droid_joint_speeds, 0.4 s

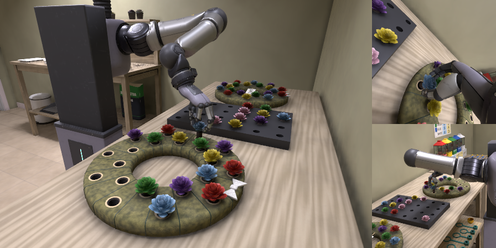R joints 127 65 -111 124 124 -69 -95, -162 -496 934, 0 0 -100, -35 -94 0, 36, tips 12 16 105, 20 64 106, 5 64 106, -9 36 48. Torso joints 769. Base. Camera -698 -695 1177, 84 38 -39, 41 -91 1

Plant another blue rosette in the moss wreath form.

[0.03, 0.05, 0.09, -0.02, 0.10, 0.06, -0.09, 0.73, 0.000, 0.000, 0.000, 0.000, 0.000, 0.000, 0.000, 0.000, 0.000, 0.000, 0.000, 0.000, 0.000, 0.000, 0.000, 0.000]
